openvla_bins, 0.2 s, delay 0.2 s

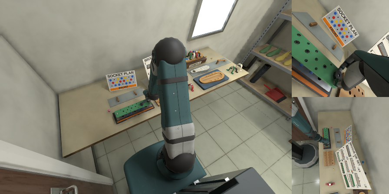R 17 24 935, 13 57 81, -37 -73 57, 12, tips 11 27 124, 15 63 125, 6 45 63. Base. Head -23 52. Camera 1621, 0 -62 -79

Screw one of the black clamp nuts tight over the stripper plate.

128 128 128 125 129 153 0 129 128 128 128 128 128 128 128 128 128 128 128 128 128
